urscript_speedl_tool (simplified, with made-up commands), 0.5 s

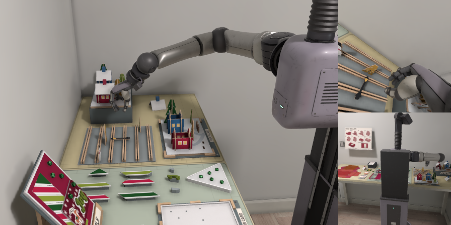R -167 498 1077, -1 100 0, -96 -1 28, 14, tips 13 26 105, 20 53 105, 6 52 105, -9 34 55. Base. Camera 614, 1 43 90, 100 -1 0

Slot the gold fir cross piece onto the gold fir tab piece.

speedl(in_tool([0.079, 0.064, 0.029, 0.01, 0.00, -0.55]), a=5)
rq_move(210)
set_thumb([0.000, 0.000, 0.000])
set_index([0.000, 0.000, 0.000])
set_middle([0.000, 0.000, 0.000])
set_ring([0.000, 0.000, 0.000])
set_base([0.000, 0.000, 0.000])
